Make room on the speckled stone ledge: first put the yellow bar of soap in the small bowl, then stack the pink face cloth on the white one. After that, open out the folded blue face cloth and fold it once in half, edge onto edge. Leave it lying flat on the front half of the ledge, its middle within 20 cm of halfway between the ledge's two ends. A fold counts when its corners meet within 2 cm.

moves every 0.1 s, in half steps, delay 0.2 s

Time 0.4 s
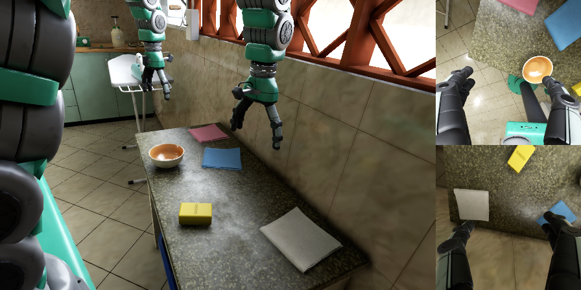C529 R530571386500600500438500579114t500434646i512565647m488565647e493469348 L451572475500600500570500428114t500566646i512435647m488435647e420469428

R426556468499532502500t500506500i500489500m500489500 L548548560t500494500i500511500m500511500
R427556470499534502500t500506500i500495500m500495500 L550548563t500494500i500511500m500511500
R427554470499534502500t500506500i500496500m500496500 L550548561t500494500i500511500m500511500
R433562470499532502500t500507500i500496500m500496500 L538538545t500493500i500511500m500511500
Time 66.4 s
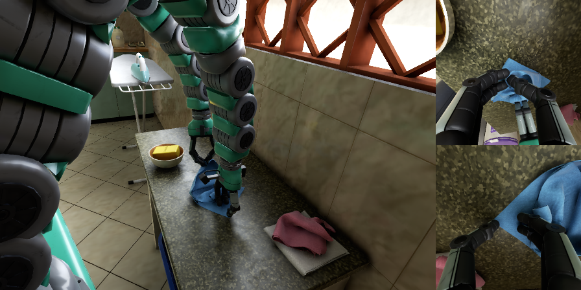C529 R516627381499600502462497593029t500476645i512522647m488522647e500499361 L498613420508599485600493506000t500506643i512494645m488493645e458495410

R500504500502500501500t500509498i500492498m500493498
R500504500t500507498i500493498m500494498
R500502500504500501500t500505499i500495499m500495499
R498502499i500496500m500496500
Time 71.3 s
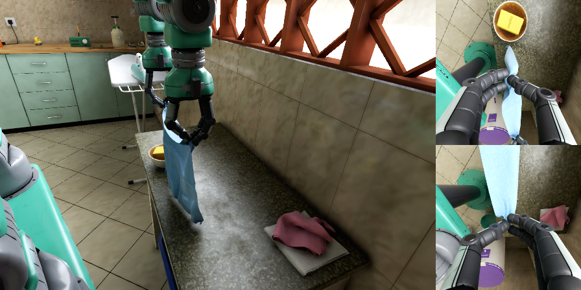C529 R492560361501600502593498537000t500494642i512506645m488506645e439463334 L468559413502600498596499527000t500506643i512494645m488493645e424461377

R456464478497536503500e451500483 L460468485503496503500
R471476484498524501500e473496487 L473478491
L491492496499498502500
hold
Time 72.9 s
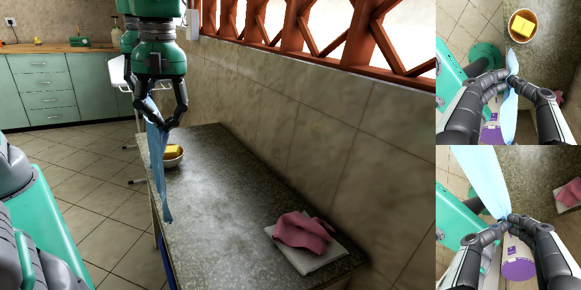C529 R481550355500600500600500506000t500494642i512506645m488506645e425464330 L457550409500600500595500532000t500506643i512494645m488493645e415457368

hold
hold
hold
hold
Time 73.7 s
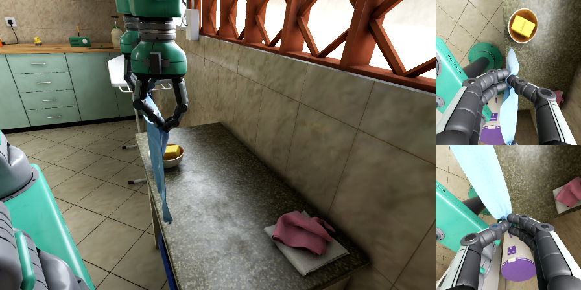C529 R481550355500600500600500506000t500494642i512506645m488506645e425464330 L457550409500600500595500532000t500506643i512494645m488493645e415457368

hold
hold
R491544494 L490544497e500512506
R481590487500502500500 L479588492e506526510
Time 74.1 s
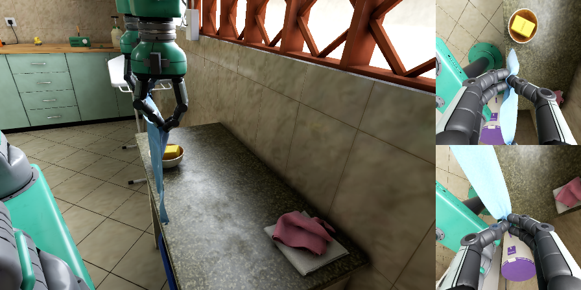C529 R481550355500600500600500506000t500494642i512506645m488506645e425464330 L457550409500600500595500532000t500506643i512494645m488493645e415457368

R477606484 L476604489e510534509
R479604484501502498500 L476604489e513536512
R479604486 L478604490
R485602488498502499500e536522514 L483602493
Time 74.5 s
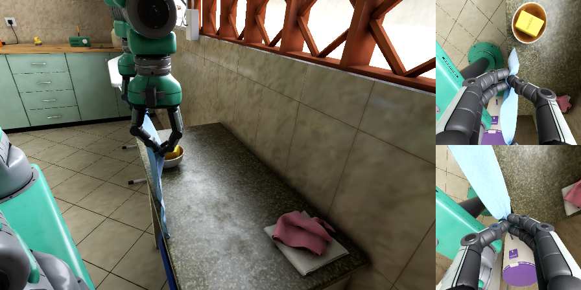C529 R478566353499600500600501505000t500494642i512506645m488506645e425469330 L454566408500600500595500532000t500506643i512494645m488493645e416462370

R495596495488502505500e559526551 L492600498
R508590502481502509500 L508594502
R528588512485502509500 L528590512
R548584521497502503500 L550582523
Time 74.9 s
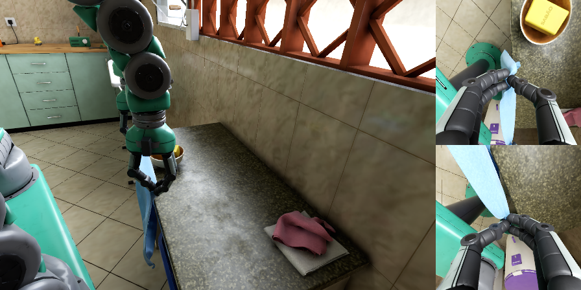C529 R475588350498600497600502504000t500494642i512506645m488506645e434475336 L451588406500600500595500532000t500506643i512494645m488493645e422471376

R568570526510502494500 L570568531
R582550534520502487500 L585548537
R591534539518502488500 L593532541
R596522542 L598522543
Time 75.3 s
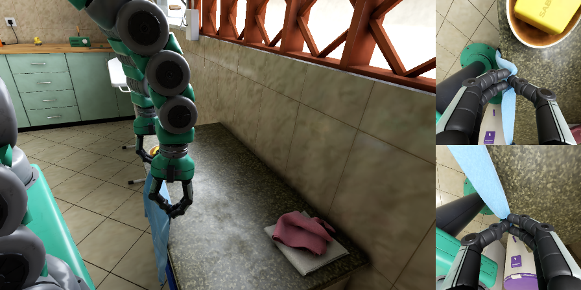C529 R484606354495600492600506502000t500494642i512506645m488506645e454484351 L460606410499600500595501532000t500506643i512494645m488493645e439483386

R602516545503502497500 L600518545e563536537
R604516546503502497500 L600516545e560538541
R602516545 L600514545e556538540
R602516544502502499500 L602516545
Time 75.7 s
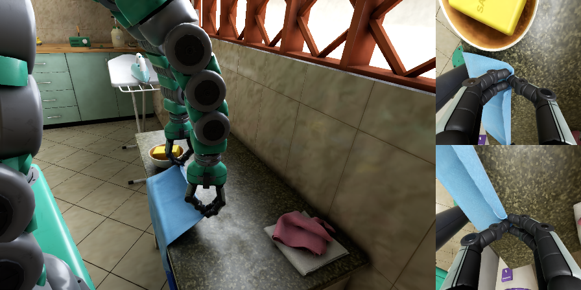C529 R504613363499600498600501500000t500494642i512506645m488506645e474489356 L481613419499600500595501532000t500506643i512494645m488493645e455492393

R604510544 L600512545
R602510544502502499500 L600510545
R598510543502502499500 L596510544
R593514539502502499500 L588514542501502498500
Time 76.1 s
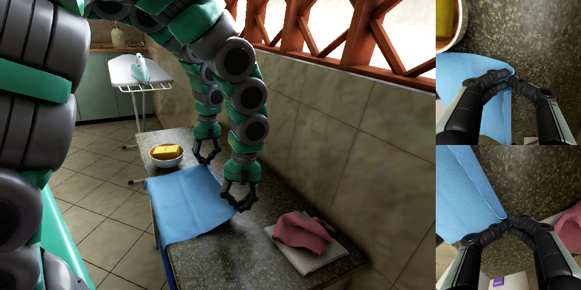C529 R526617372499600499600501499000t500494642i512506645m488506645e490496363 L502617428499600500595501532000t500506643i512494645m488493645e467502402

R565520528 L561522528
R535530516503502497500 L531530514
R515522506t500501499i500498499m500498499 L509524504t500498499i500501499m500502499
Rt500494502i500505501m500505501 Lt500505501i500495501m500495501
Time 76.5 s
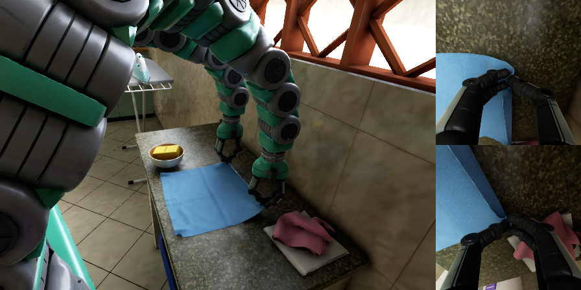C529 R544621380499600499600501498000t500494642i512506645m488506645e505504365 L520620436499600500595501531000t500506643i512494645m488493645e475513413

Rt500488503i500511502m500511502 L502498501t500511503i500490502m500490502
Rt500488503i500512502m500511502 Lt500512503i500489502m500490502
Ri500508501 Lm500493501
Lt500504500
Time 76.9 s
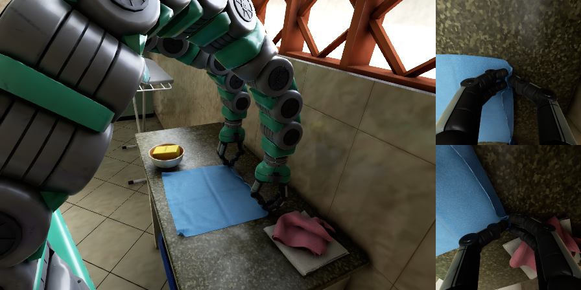C529 R546624381500600500600500497004t500489644i512510646m488510646e507506366 L522623437500600500595500531004t500511644i512490646m488489646e476516414

hold
hold
hold
R487468494500494500500 L489466495
R472438488500488500500 L474438489
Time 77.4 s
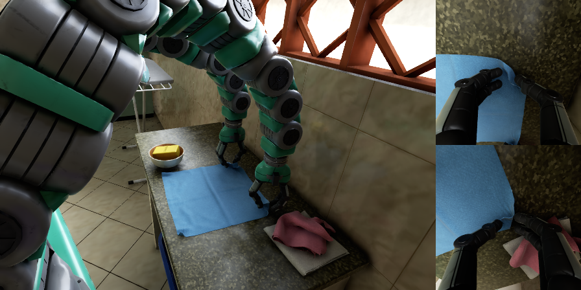C529 R546623381500600500600500497020t500481646i512518647m488518647e507506366 L522623437500600500595500531020t500519645i512482647m488482647e476516414

R451448481500478500500e443454489 L452448477
R432476474499470502500 L434474468
R423494469498466501500 L425494464
R421504469498466501500 L425504464
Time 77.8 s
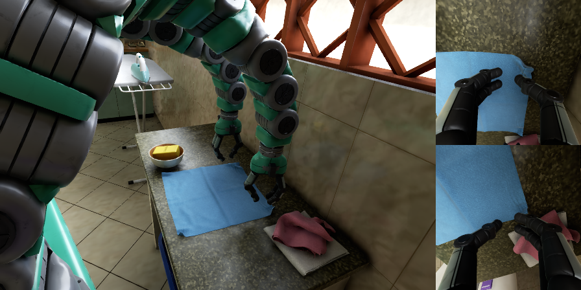C529 R540615378500600501600500506020t500481646i512518647m488518647e499498363 L516615434500600500595500531020t500519645i512482647m488482647e472507409

R432508474498466499500 L436508469
R451504483500468500500 L451506475
R472504488499480502500 L473502487
hold
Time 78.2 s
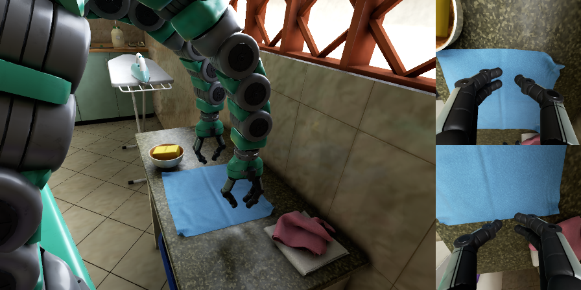C529 R524615372500600500595499531020t500481646i512518647m488518647e489493361 L500615427501600500595499531020t500519645i512482647m488482647e465499400

L498502499
hold
hold
hold
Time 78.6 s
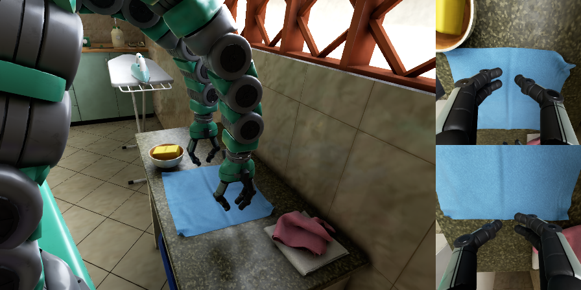C529 R520615371500600500592500540020t500481646i512518647m488518647e488492359 L497615425500600500595500531020t500519645i512482647m488482647e463498398

R492512506501502498500t500499500i500501500m500501500 L500516506499498502500t500501500i500499500m500499500
R486524513501504496500 L499530512499496502500
R484532514501506496500 L499536512499494504500
R487534511501506496500 L502534509499494504500
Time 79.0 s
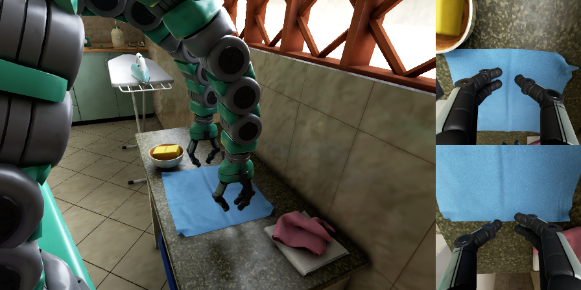C529 R519617372501600500592499539021t500480646i512518647m488518647e488493360 L497617426499600500595501532021t500520645i512481647m488482647e464500398

R492534508 L502532507
R495532505 L501530504500498500500
R498526501 L500526500
R500520500t500502500i500498500m500498500 L498518499t500498500i500503500m500503500
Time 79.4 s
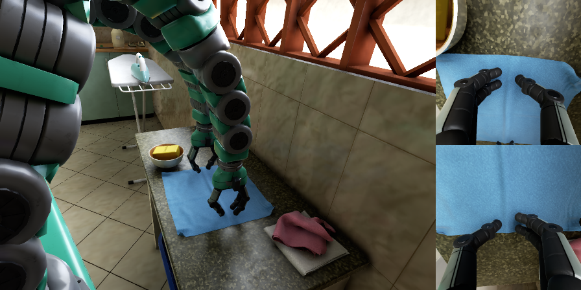C529 R517624374503600501593497536022t500480646i512519647m488519647e487498364 L497625428497600499594503535022t500520645i512481647m488481647e467506402

R500510500501502498500t500504499i500497499m500497499 L498508499t500497499i500503499m500503499
Rt500501501i500498500m500497500 Lt500499501i500503500m500502500
R501506498501500498500t500504501i500495500m500495500 L500506500499500502500t500497501i500505500m500505500
Rt500503501m500495500
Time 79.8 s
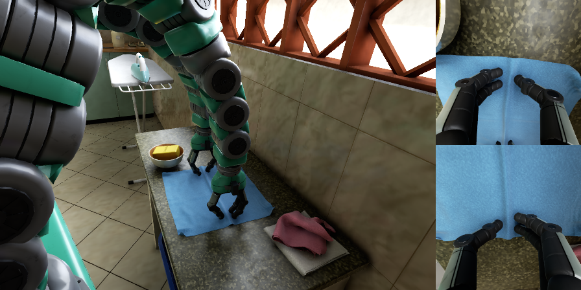C529 R517627374503600501594497535017t500483645i512517646m488517647e489500365 L497627428497600499594503535018t500518644i512483647m488483646e468508403

R502506501501500498500t500504501i500495500m500495500 L498506499497500503500t500497501i500505500m500505500
R502506501501500496500t500504501i500495500m500495500 Lt500497501i500505500m500505500
R500506500t500504501i500495500m500495500 L498506499499500504500t500497501i500505500m500505500
R500506500501500496500t500504501i500495500m500495500 L498506499498500506500t500497501i500506500m500505500
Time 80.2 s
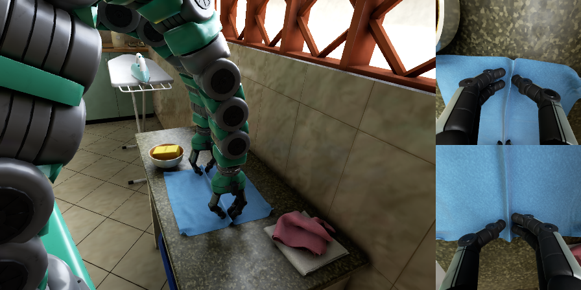C529 R517627374504600501594496535007t500488645i512512647m488512647e489500365 L497627428496600499593504535009t500514645i512488647m488488647e468508403

R500506500t500504501i500495500m500495500 Lt500497501i500506500m500505500
Rt500504501i500495500m500494500 Lt500497501i500506500m500505500
R500508500501500498500t500499501i500494500m500494500 L498508499499500502500t500497501i500506500m500505500
Rt500499500i500493499m500498499 L498508499t500501500i500506499m500506499
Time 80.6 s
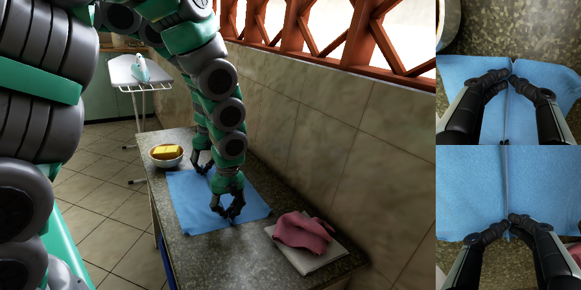C529 R517627374506600502593494535000t500494645i512507647m488508647e488500365 L497627428494600498593506535000t500509645i512494647m488493647e469509404

Rt500504499i500496498m500495498 Lt500497499i500505498m500504498
Rt500508497i500494497m500493497 Lt500492497i500508496m500507497
R500508500t500512495i500491496m500489496 Lt500488495i500511495m500509495
Rt500512494i500490495m500489495
Rm500489495
hold
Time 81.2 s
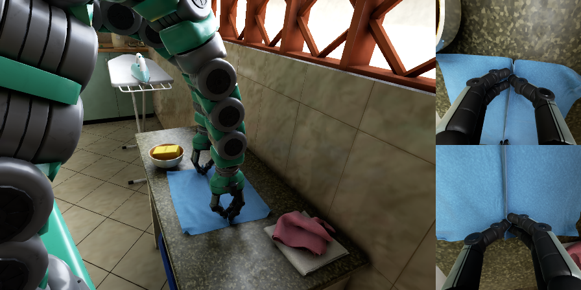C529 R517627374506600502593493535000t500494645i512506647m488506647e487500364 L497627428494600498593507535000t500508645i512495647m488496647e469509404

hold
R502488501 L498488499
R502466499499498502500 L499466498501502498500
R501442496 L501440496
R502424494499498502500 L500422494501502498500
R502414492499498502500 L498412491
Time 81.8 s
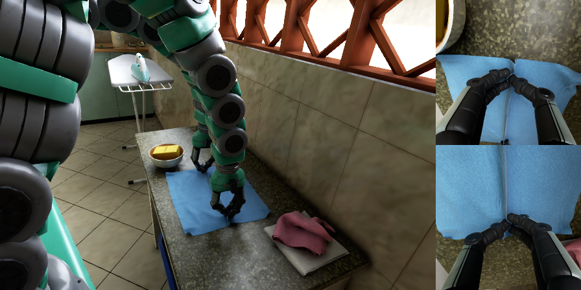C529 R517624374506600502593494535000t500495645i512506647m488506647e486497363 L497623427495600498594506535000t500508645i512495647m488496647e468506402

R495412488 L495410488500504500500
R488412482497498503500 L484412483500504500500
R481418478e449454468 L473416476
R471424470e443458464 L463426469501502498500
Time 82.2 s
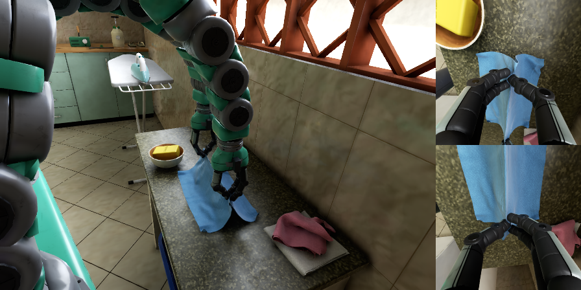C529 R516605372505600502593494537000t500495645i512506647m488506647e477486357 L497605426496600499594504533000t500508645i512495647m488496647e462494397

R458434464499500504500e438460459 L450438464
R442450460499498504500 L436450460500502500500
R431466457497498503500 L426464458500502500500
R424478459 L420476458500504500500
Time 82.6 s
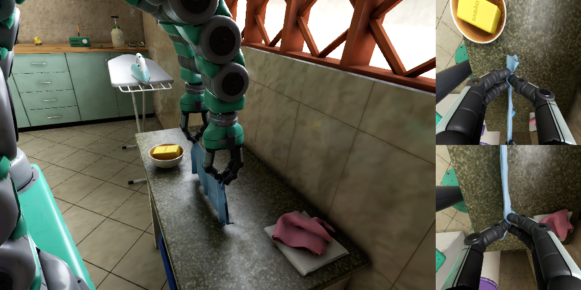C529 R510589366504600502593496537000t500495645i512506647m488506647e465476348 L488589419498600499595502532000t500508645i512495647m488496647e451481388

R421486463497498503500 L419488462500504500500e435470464
R419494462 L418494464e434474468
R424498466 L420498465500502500500
R441500472497498503500 L437498473
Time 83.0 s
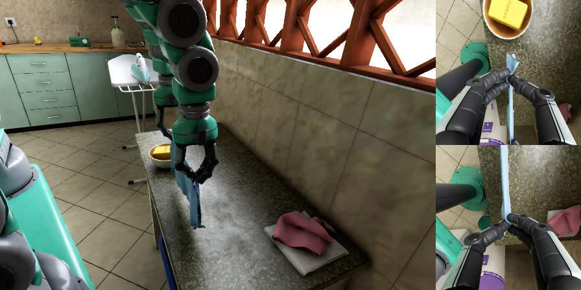C529 R494583357502600501592498539000t500495645i512506647m488506647e449471339 L472583410499600500596501529000t500508645i512495647m488496647e436473378

R458500481 L455500482502502501500
R477500492 L476500489
R494500498499500502500
hold
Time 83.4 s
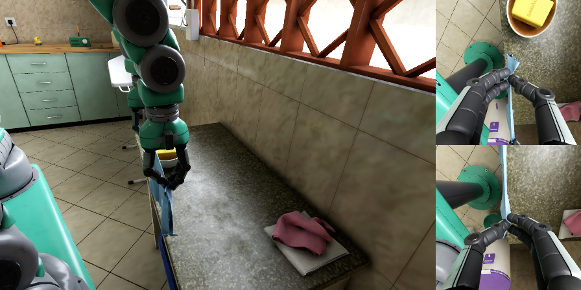C529 R480583351501600500592499540000t500495645i512506647m488506647e438470331 L458583404500600500596500528000t500508645i512495647m488496647e425470372

hold
hold
hold
hold
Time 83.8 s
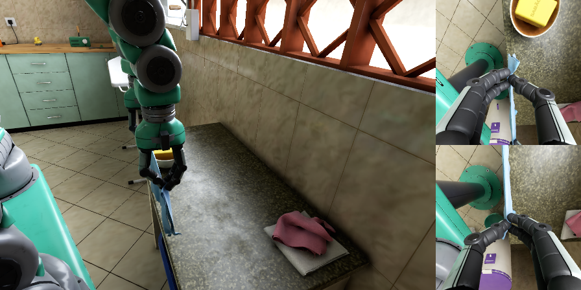C529 R480583351500600500592500540000t500495645i512506647m488506647e438470331 L457583404500600500596500528000t500508645i512495647m488496647e424470371

hold
hold
hold
hold
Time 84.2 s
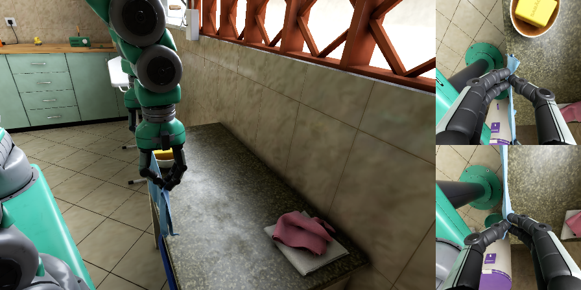C529 R480583351500600500592500540000t500495645i512506647m488506647e438470331 L457583404500600500596500528000t500508645i512495647m488496647e424470372

hold
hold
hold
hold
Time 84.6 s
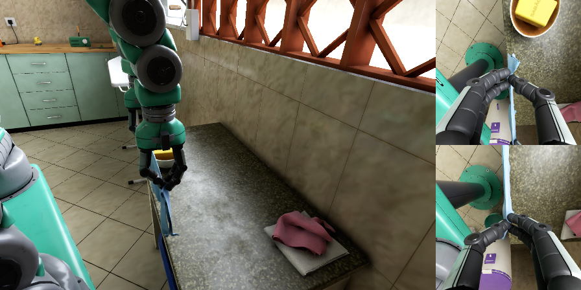C529 R480583351500600500592500540000t500495645i512506647m488506647e438470331 L457583404500600500596500528000t500508645i512495647m488496647e424470372

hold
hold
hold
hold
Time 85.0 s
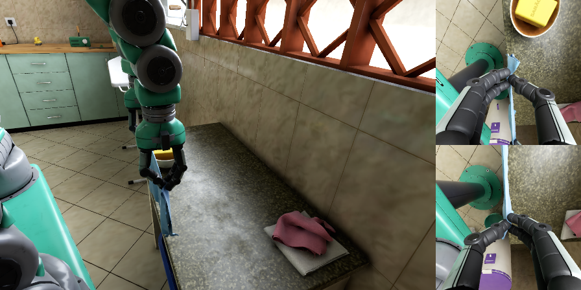C529 R480583351500600500592500540000t500495645i512506647m488506647e438470331 L457583404500600500596500528000t500508645i512495647m488496647e424470372

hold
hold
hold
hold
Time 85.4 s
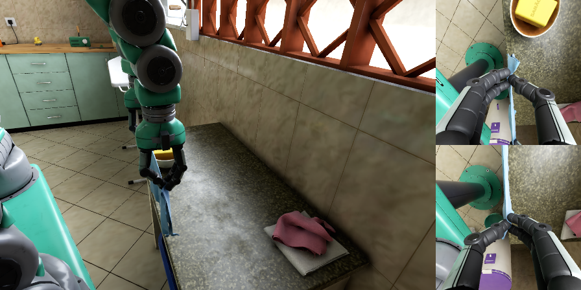C529 R480583351500600500592500540000t500495645i512506647m488506647e438470331 L457583404500600500596500528000t500508645i512495647m488496647e424470372

R485532494493500504500 L483538493
R474564489483500510500 L470574488
R476582489476500512500 L476588489
R485584494476500514500 L487586494
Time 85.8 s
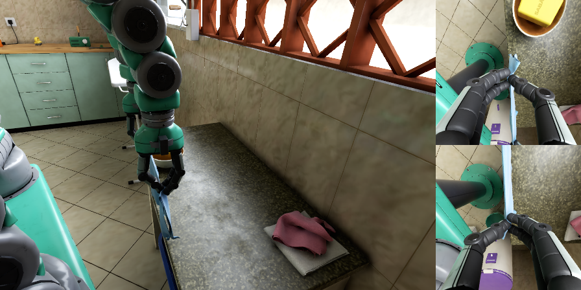C529 R478588351498600496592504540000t500495645i512506647m488506647e438471333 L454589403500600500596500528000t500508645i512495647m488496647e425471372

R508586502482500514500e571562591 L513582506499502504500
R534584513492502514500e599560578 L537578518496502509500
R556572523503502511500e624546547 L558566530492502514500
R575556530513502507500e634530517 L577552537491502518500e609570533
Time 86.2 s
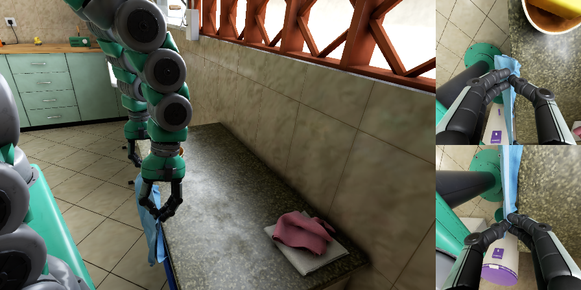C529 R477606350488597481591519538000t500495645i512506647m488506647e450483352 L454608403497600499596503527000t500508645i512495647m488496647e434481379

R583538532516502508500e626522500 L583536537491502520500
R584526533514502508500e613520497 L584524535489502520500
R584518535508502508500 L578518535489502518500
R578516533498500514500 L574516534492502516500
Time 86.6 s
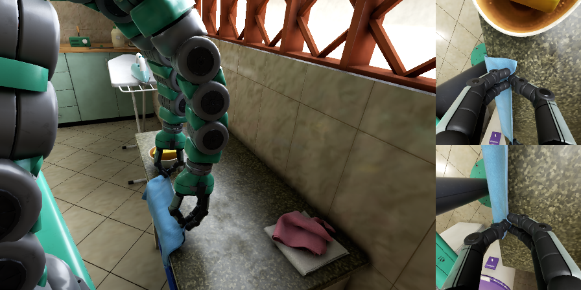C529 R492618356479597488589524538000t500495645i512506647m488506647e476492359 L470618410482598493595519525000t500508645i512495647m488496647e456496387

R574514532495500517500 L572514533492502516500
R571514529496500515500 L567514530492504516500
R566514526494500515500 L561516528492502514500
R560512524493500517500 L555514525492502514500
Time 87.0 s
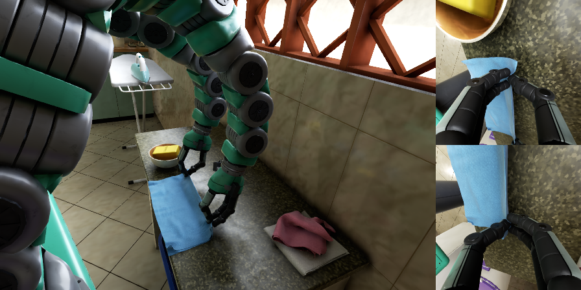C529 R508621363469594486586534537000t500495645i512506647m488506647e497500363 L486621416468594487592534521000t500508645i512495647m488496646e470508399

R552510522496502515500 L546510522492502514500
R540508515497502512500t500510495i500491496m500490495 L534506519493500511500i500510495m500508496
R521504508498500506500t500503498i500498498m500497498 L516504510497500505500t500496497i500502497m500501498
R506500502t500493500i500506499m500506499 Lt500505500i500493499m500492500
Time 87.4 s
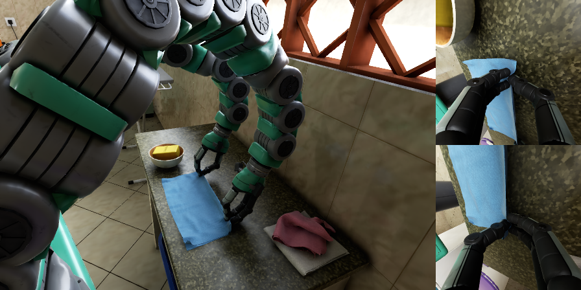C529 R518624368459590482582545536000t500495645i512506647m488506647e514509365 L496624420459590483588544517000t500508645i512495647m488496646e479522414

Rt500488501i500510500m500510500 Lt500510500i500489499m500488500
Rt500487501i500511500m500511500 Lt500511501i500488500m500487501
Rt500493500i500507500m500507500 Lt500506501i500493501m500493501
Ri500503500m500503500
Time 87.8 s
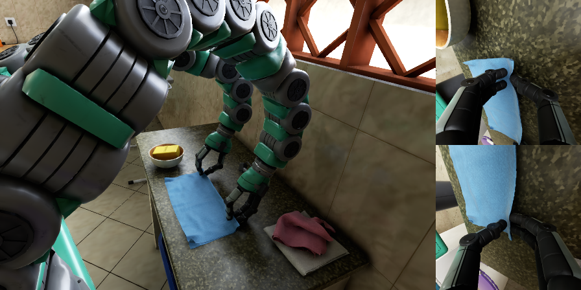C529 R521624369457588481581547535009t500487645i512512646m488512647e518511365 L498624422457588482587546517008t500514645i512488646m488488646e480525418

hold
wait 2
R510482503 L509482504e506488502
R517460507 L516460508e508474502
R518438509502500494500 L518438509502500494500
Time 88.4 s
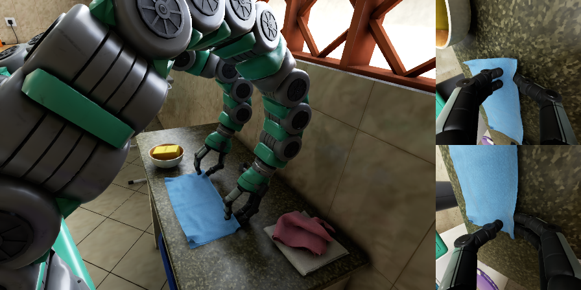C529 R521624369457588481581547535018t500482645i512517646m488517647e518511365 L498624422457588482587546517017t500518646i512483647m488483647e480525418

R514426508505500489500t500497500i500503500m500503500 L515426506505500489500t500502500i500498500m500498500
R501424502508500484500t500491500i500509500m500509500 L502424501508502484500t500508500i500493500m500492500
R489430495509500482500t500486500i500514500m500514500 L489428495509502482500t500513500i500487500m500487500
R478434490508500479500t500483500i500517500m500517500 L476436489507502481500t500516500i500483500m500483500
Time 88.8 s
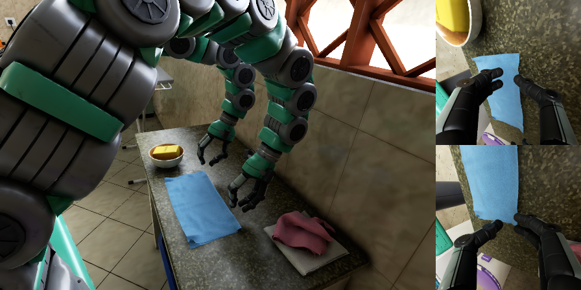C529 R524612370461590483583543536019t500482645i512517646m488517647e514502362 L501612423461590483589542518018t500518646i512483647m488483647e479515416

R469444486508500479500t500487500i500514500m500514500e419430470 L469444486508502479500t500514500i500485500m500485500
R460448481508500479500t500492500i500508500e427428456 L460446481509502480500i500490499
R454452479508500479500m500504500e426432445 L454450478509502480500
R446456477508500479500e421438438 L450454478509502480500e426426437
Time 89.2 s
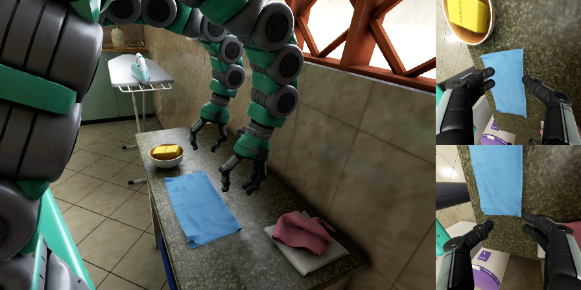C529 R520598368475596490588527538053t500464645i512534647m488534647e497486357 L497598421475596489595527518050t500534646i512467647m488467647e468496404

R442454476508500479500e417442431 L444456477510502478500
R440456476510500478500e407450430 L441456472510502478500
R448464478507500481500e409464445 L448462476509500482500
R472480488503500490500 L471480486504500491500
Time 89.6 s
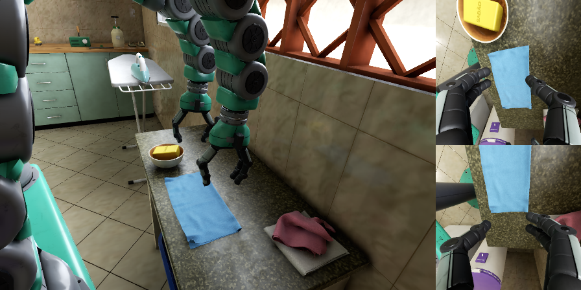C529 R509588364491600496591510539059t500461645i512537647m488538647e480472343 L486588417491600496598509518059t500538646i512462646m488462647e451480390

R493494496
R502500501500500500500
hold
hold
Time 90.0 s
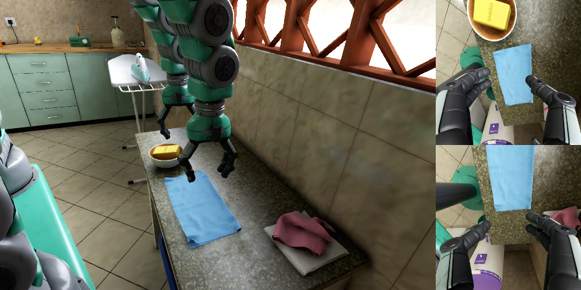C529 R502583361500600500592500539060t500461645i512537647m488538647e468467335 L480583414501600500598499518059t500539646i512462646m488462647e440473384

R497514503502484501500
R493530504506468502500
R490538506506464502500
R489538503506464502500
